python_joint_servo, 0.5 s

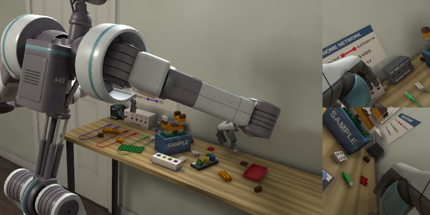R joints 76 49 -81 78 104 -29 -67, 815 -256 840, 37 0 -93, 33 94 13, 46, tips 22 25 153, 30 91 154, 6 91 154. L joints 24 53 -21 116 35 -40 26, 667 281 918, 33 -18 -93, -90 24 -36, 45, tips 22 -25 153, 30 -91 155, 6 -90 154. Torso joints 529. Base. Camera -745 -894 1547, 79 53 -31, 57 -82 5
right.servo_j([1.323, 0.860, -1.412, 1.365, 1.808, -0.509, -1.170])
right.gripper.move(0.046)
right.move_thumb(0.022, 0.025, 0.153)
right.move_index(0.030, 0.091, 0.154)
right.move_middle(0.006, 0.091, 0.154)
left.servo_j([0.413, 0.924, -0.371, 2.017, 0.608, -0.704, 0.460])
left.gripper.move(0.045)
left.move_thumb(0.022, -0.025, 0.153)
left.move_index(0.030, -0.091, 0.155)
left.move_middle(0.006, -0.090, 0.154)
torso.move(0.529)
base.move(0.000, 0.000, 0.000)

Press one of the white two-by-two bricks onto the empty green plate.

right.servo_j([1.335, 0.747, -1.316, 1.125, 1.947, -0.826, -1.605])
right.move_thumb(0.022, 0.024, 0.153)
left.servo_j([0.413, 0.925, -0.370, 2.018, 0.609, -0.704, 0.461])
left.move_index(0.030, -0.091, 0.154)
left.move_middle(0.006, -0.091, 0.154)
